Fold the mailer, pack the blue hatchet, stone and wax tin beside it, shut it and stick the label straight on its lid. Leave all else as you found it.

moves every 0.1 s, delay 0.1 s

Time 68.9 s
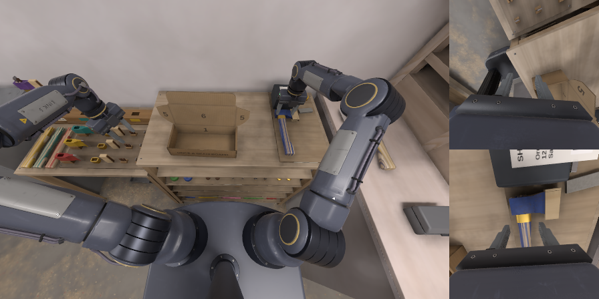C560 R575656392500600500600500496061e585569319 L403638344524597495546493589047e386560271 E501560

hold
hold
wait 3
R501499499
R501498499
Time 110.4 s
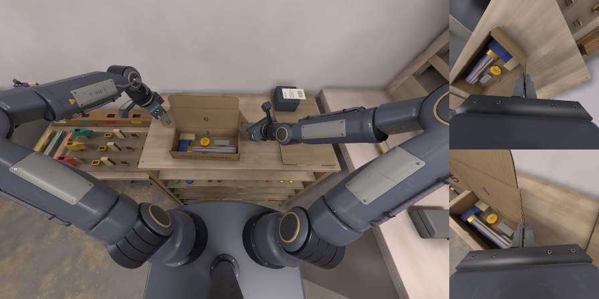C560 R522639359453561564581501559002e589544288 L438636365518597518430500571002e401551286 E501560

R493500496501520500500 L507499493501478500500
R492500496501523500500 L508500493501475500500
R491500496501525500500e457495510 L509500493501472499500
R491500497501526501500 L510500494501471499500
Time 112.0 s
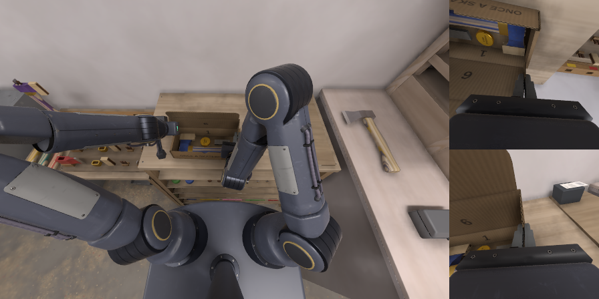C560 R514645352511526596599504488002e524552307 L445640355500579562400503497002e418536273 E501560

R501504496508500499500 L500506494507500499500
R501502497 L501504495
hold
R500500499500501500500
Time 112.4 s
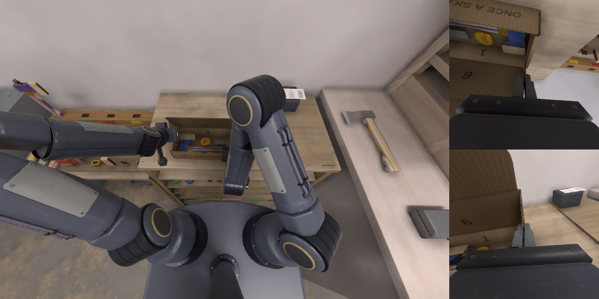C560 R515646351511518598599504488002e516560310 L445642353501573569400504497002e416537274 E501560

hold
hold
L501499499500500500500
hold
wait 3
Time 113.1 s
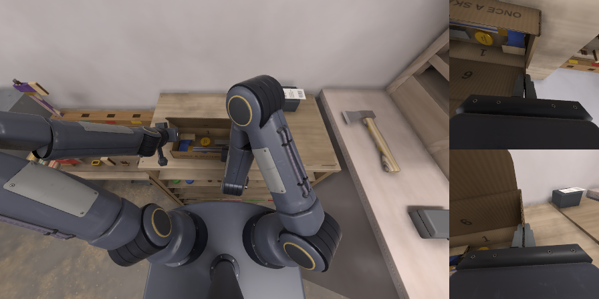C560 R514646351511517598599504488002e516560310 L445642353501573569400504497002e416537274 E501560

hold
hold
hold
hold
L501499499500500500514
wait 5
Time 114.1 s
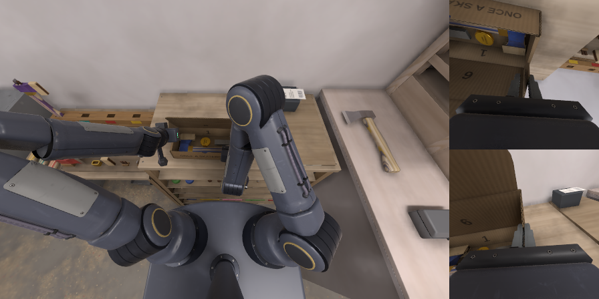C560 R514646351511517598599504488002e516560310 L445642353501573569400504497017e416537274 E501560

L500496496
L498488489499501501500
L495483485498504505507
L492483487496509512500
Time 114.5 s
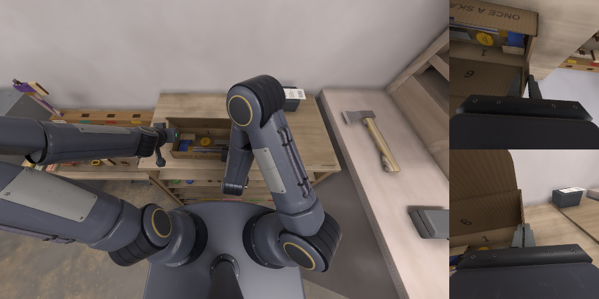C560 R514646351511518598599504488002e516560310 L444639350501574568400502498016e417536270 E501560

L488486489495512517500
L486488492494515521500
L484490494493516523523
L486490498491517523500
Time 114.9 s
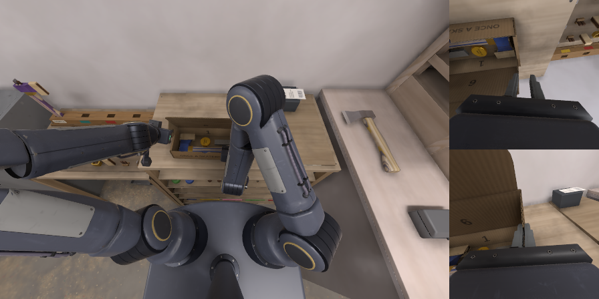C560 R514646351511518598599504488002e516560310 L439633347493577563404478516030e421533259 E501560

L488489503488517520500
L491488507486518517500
L493487511482520516500
L494485514480522516500
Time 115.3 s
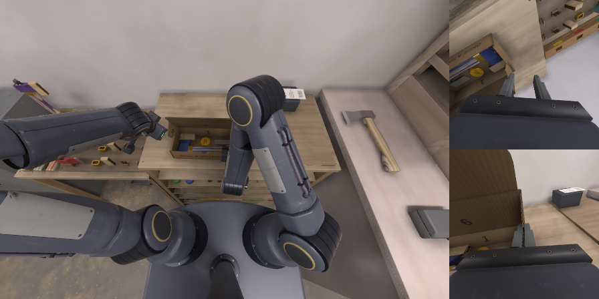C560 R514646351511518598599504488002e516560310 L434629349485585551420459544040e421533259 E501560

R501500499 L496484517478524515500
L498483517478525513520
L504485518480526506500
L512485519481528499500
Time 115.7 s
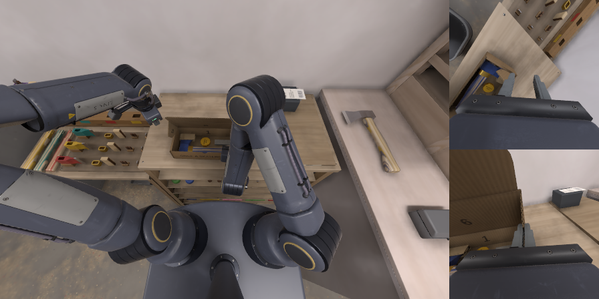C560 R514646351511518598599504488002e516560310 L432622356482594529449466579040e419535270 E501560

L517487519482529494500
L522487518483529492500
L533490513486526491500
L545494506491521490500
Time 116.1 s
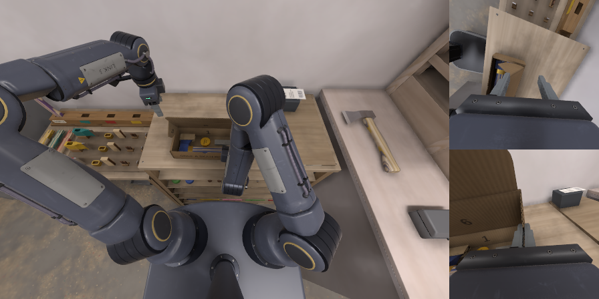C560 R514646351511518598599504488002e516560310 L440617364499600508484492598060e417541285 E501560

L553498497495515490500
L554500489497511491500
L544504481499506494500
L534508476
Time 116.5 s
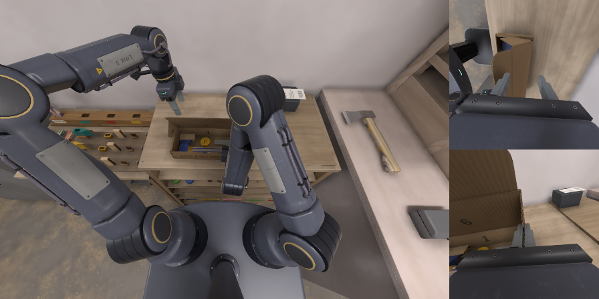C560 R514646351511518598599504488002e516560310 L461617363513599499504500600060e418545294 E501560

L522516475
L515523477
L509531481
L505534487
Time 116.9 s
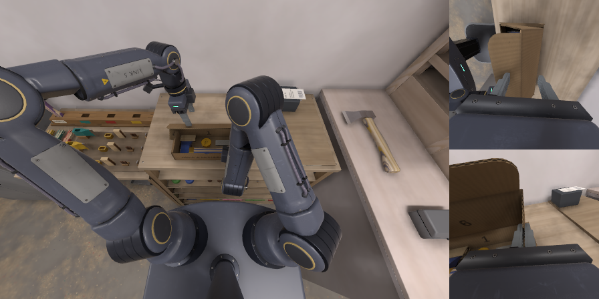C560 R515647351512518598599505487003e515561310 L468623354513599499506500600060e419543292 E501560

L503530495
L503524499
R499497499 L501516501
L500508501
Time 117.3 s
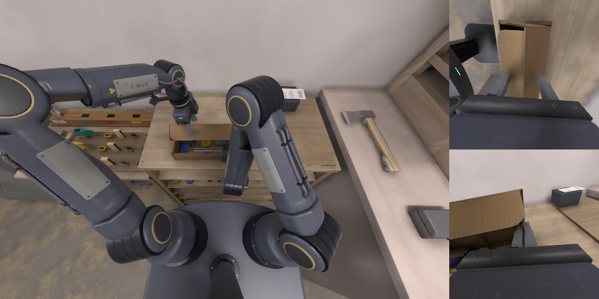C560 R515647351512518598599505487002e515561310 L469633352514599499505501600060e418545294 E501560

hold
hold
R499498499500499499519 L499502500501500500500
hold
hold
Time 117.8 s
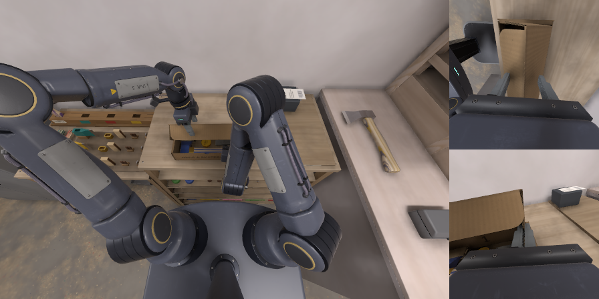C560 R515647351512518598599505487002e516560310 L469634352514599498505501600060e418545295 E501560

R499498499501500499500 L499502501
hold
hold
R501499498
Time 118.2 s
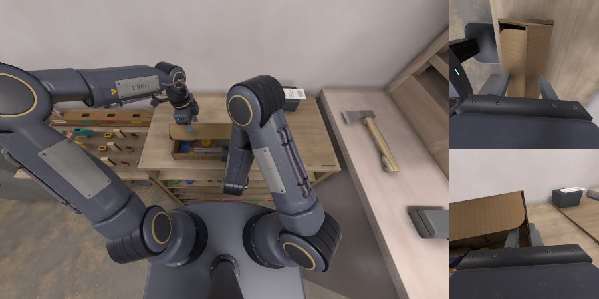C560 R514646351511518598599504488022e516560310 L470634352514599498506501600060e418545295 E501560

R503498494500497499500
R505496488500494498500
R507495481500494498500
R509494476 L499502500
